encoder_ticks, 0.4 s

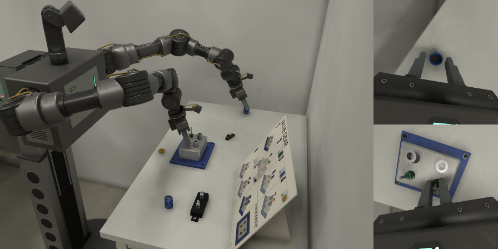R joints 106 -14 -105 86 -66 1 -19, 500 125 85, 24 14 -96, 50 -86 0, 14. L joints 101 50 -123 62 -50 0 -49, 673 593 45, 41 19 -89, 42 -91 0, 43. Torso joints 723. Base. Camera 848 -981 830, -26 83 -50, 95 30 0
3254,1893,849,3030,1294,2063,1834,14,3200,2620,645,2754,1478,2052,1486,43,723,0,0,2048

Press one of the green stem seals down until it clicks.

3255,1894,850,3032,1294,2063,1834,0,3188,2620,646,2752,1488,2050,1486,43,723,0,0,2048
